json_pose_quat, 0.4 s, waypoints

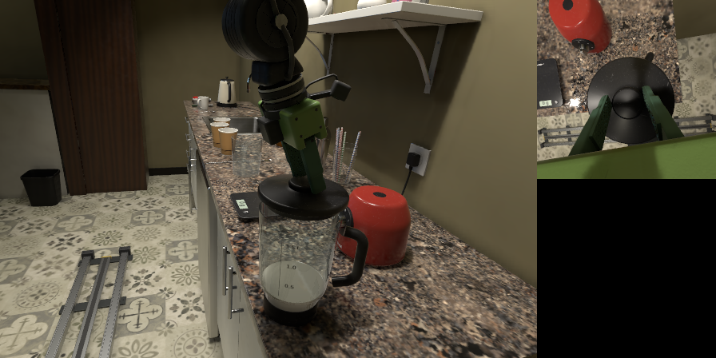R 661 -78 253, 38 -5 -92, -13 -99 0, 51. Base. Camera 355 -449 441, 49 79 -37, 86 -50 6
{"arm": {"position": [0.661, -0.078, 0.253], "rotation": [0.013, 0.978, -0.062, 0.197], "gripper": 0.051}, "base": [0.000, 0.000, 0.000]}

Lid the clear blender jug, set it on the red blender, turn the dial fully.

{"arm": {"position": [0.661, -0.077, 0.236], "gripper": 0.041}}
